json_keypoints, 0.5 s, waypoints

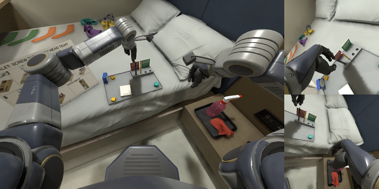R 403 -216 431, 0 0 -100, 99 -14 0, 19, tips 15 30 124, 24 64 126, 6 64 125, -10 40 66, -21 39 60. L 657 52 366, -1 1 -100, -100 -1 1, 17, tips 16 -31 123, 23 -63 125, 6 -63 125, -10 -40 65, -22 -39 59. Base. Head 0 54. Camera 106 -1 761, 58 0 -82, 0 -100 0
{"right": {"points": [403.3, -216.1, 551.4, 383.7, -213.1, 431.4, 422.3, -218.7, 431.3], "thumb": [14.7, 29.8, 124.1], "index": [23.5, 64.0, 125.5], "middle": [6.5, 63.6, 125.4], "ring": [-9.9, 40.2, 66.5], "little": [-21.1, 39.5, 59.6]}, "left": {"points": [658.7, 51.3, 485.6, 638.9, 51.8, 365.9, 675.7, 52.2, 365.4], "thumb": [15.5, -31.3, 123.4], "index": [23.3, -63.2, 124.9], "middle": [5.9, -63.1, 124.7], "ring": [-10.2, -39.9, 65.2], "little": [-21.6, -38.7, 58.8]}, "base": [0.0, 0.0, 0.000], "head": [-0.001, 0.950]}

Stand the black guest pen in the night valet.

{"right": {"points": [403.2, -216.3, 551.3, 383.7, -213.4, 431.4, 422.2, -218.9, 431.3], "thumb": [14.5, 29.7, 124.1], "index": [23.6, 64.1, 125.5], "middle": [6.2, 63.3, 125.3], "ring": [-9.9, 40.3, 66.7], "little": [-20.8, 39.5, 59.6]}, "left": {"points": [669.2, 44.6, 483.3, 648.8, 44.9, 363.3, 689.4, 45.6, 363.3], "thumb": [15.4, -28.5, 123.9], "index": [23.6, -64.6, 125.1], "middle": [5.9, -64.3, 124.9], "ring": [-10.6, -40.1, 65.9], "little": [-21.4, -38.5, 59.2]}, "base": [0.1, 0.1, 0.000]}
